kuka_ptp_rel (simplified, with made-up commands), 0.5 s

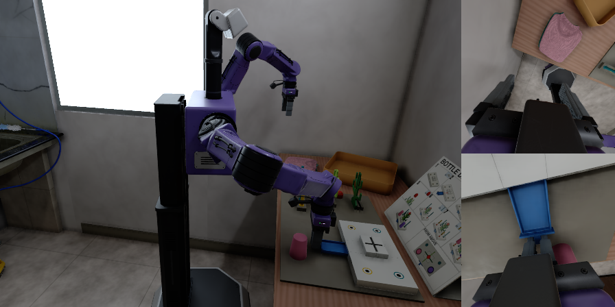R joints 122 76 35 123 -74 -78 78, 394 -331 29, -1 0 -100, -20 -98 0, 13. L joints 159 -15 -38 108 49 -79 -23, 428 402 292, 0 0 -100, 0 -100 0, 94. Torso joints 755. Base. Camera 71 -1102 639, 4 93 -37, 100 -3 3

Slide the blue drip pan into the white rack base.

R: PTP_REL {A1 -4.65, A2 -8.05, A3 4.13, A4 -10.97, A5 5.70, A6 3.57, A7 -6.69}
R: GRIP(8.0)
L: PTP_REL {A1 0.11, A2 -0.05, A3 -0.02, A4 0.02, A5 0.00, A6 -0.10, A7 0.04}
